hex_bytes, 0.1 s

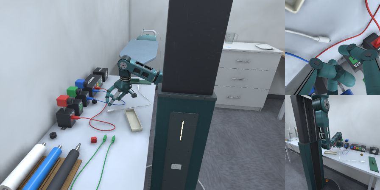R -159 537 967, -56 80 -20, -71 -59 -37, 32, tips 0 29 106, 19 11 153, -19 11 153. Base. Camera 596, 2 45 89, 100 -4 0

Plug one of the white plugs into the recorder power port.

7F87BE8528458327FCC81800800800800800800800800800800800800
